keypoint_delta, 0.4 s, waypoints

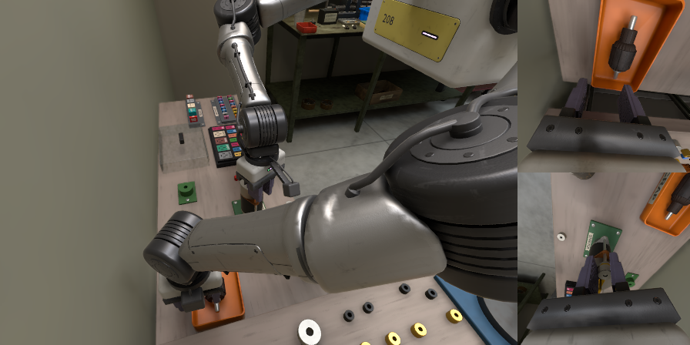R 14 427 391, 0 100 0, -72 0 -69, 21. L -100 489 182, 0 100 0, 97 0 23, 50. Base. Camera 591, 2 69 73, 100 -3 0

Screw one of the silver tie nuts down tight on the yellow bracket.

R491500497490500470509500529 L500500500
